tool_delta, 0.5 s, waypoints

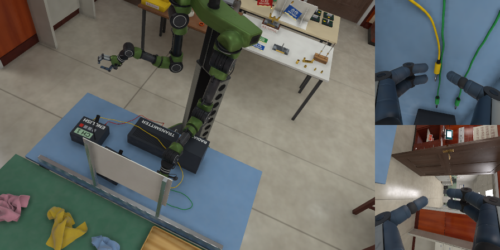R -389 1344 1487, -95 26 -17, -26 -96 -5, 32, tips 0 -25 129, 12 24 131, -12 24 131. L 91 1585 769, -5 100 5, -29 3 -96, 32, tips 0 25 130, 12 -24 131, -12 -24 130. Base. Camera 1631, 13 78 61, 99 -16 0

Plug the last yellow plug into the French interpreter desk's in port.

R500500500t500500500i500499500m500499500 L490501538500501506500t500500500i500500500m500500500 B500500500
